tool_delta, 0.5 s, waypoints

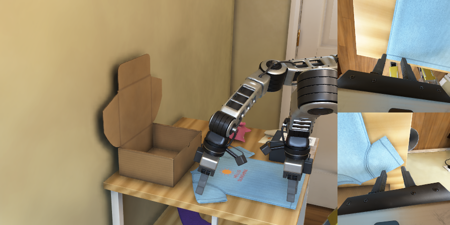R 94 611 1055, -25 97 6, -25 0 -97, 40. L 352 614 1016, 1 100 -1, 42 1 91, 40. Base. Camera 652, 0 34 94, 100 0 0

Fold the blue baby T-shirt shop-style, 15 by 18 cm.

R508499521 L501502524 B500500500
